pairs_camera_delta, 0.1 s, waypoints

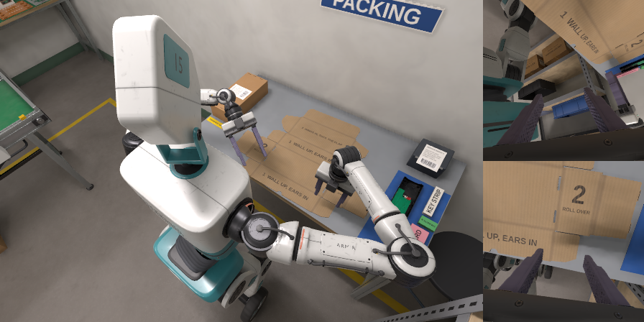R 320 135 958, 7 56 83, 80 47 -38, 75. L 49 -10 990, 41 91 0, 91 -41 4, 75. Base. Camera 976, -10 -58 -81

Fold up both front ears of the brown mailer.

R: position x=-1 y=+0 z=+0 rotation rx=+0.1 ry=+0.0 rz=+0.0 | L: position x=-6 y=+14 z=+49 rotation rx=+23.2 ry=+8.1 rz=+9.1 | base forward=+0 left=+0 turn_left=+0.0
